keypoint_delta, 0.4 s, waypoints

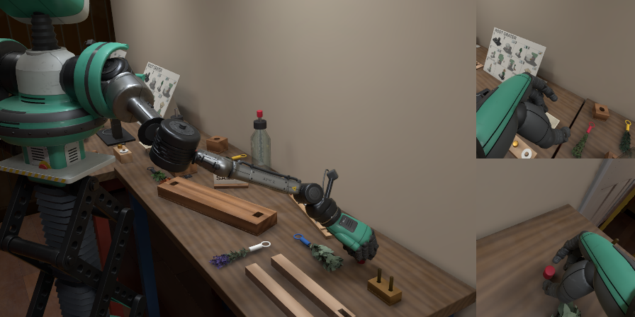R 274 695 1047, 19 94 28, 84 -1 -54, 20, tips 15 22 124, 15 71 125, 6 44 74, -10 40 66, -22 39 60. L -440 419 1806, 71 70 -4, -16 11 -98, 32, tips 15 -14 124, 15 -79 126, 7 -43 74, -10 -40 66, -21 -39 59. Base. Camera 724, -2 38 93, 100 4 0

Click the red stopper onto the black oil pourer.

R502508502504501498496501503t500500500i500500500m500500500r500500500l500500500 L500500500501500505499501496t500500500i500499500m500500500l500500500 B500500500
